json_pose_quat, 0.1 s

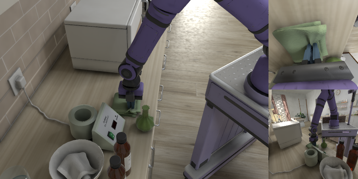R 687 -384 26, 0 0 -100, -74 67 0, 4. Camera 1108 229 772, -43 -61 -67, -81 58 0
{"arm": {"position": [0.687, -0.384, 0.026], "rotation": [0.001, 0.408, -0.913, -0.001], "gripper": 0.004}}

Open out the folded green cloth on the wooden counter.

{"arm": {"position": [0.693, -0.390, 0.041], "rotation": [-0.002, 0.408, -0.913, -0.013], "gripper": 0.003}}
